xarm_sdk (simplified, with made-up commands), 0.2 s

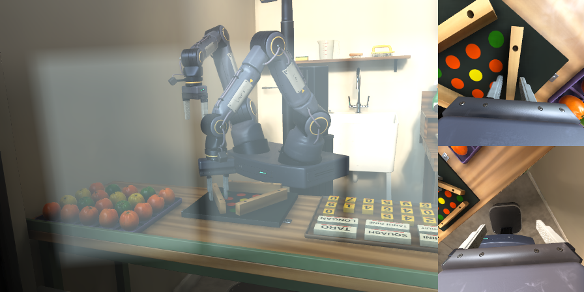R 362 -108 249, 0 0 -100, 0 -100 0, 110. L 486 192 39, 0 0 -100, 88 -47 0, 36. Base. Camera 1179 1177 443, -57 -80 -20, -81 59 -5
right.set_servo_cartesian([361.7, -107.5, 249.0, 180.0, 0.1, 0.0])
right.set_gripper_position(850)
left.set_servo_cartesian([486.4, 192.2, 39.4, -179.8, 0.1, 61.9])
left.set_gripper_position(280)
base.move(0.0, 0.0, 0.0)

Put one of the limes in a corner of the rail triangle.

left.set_servo_cartesian([485.3, 192.8, 62.9, -179.8, 0.1, 61.9])
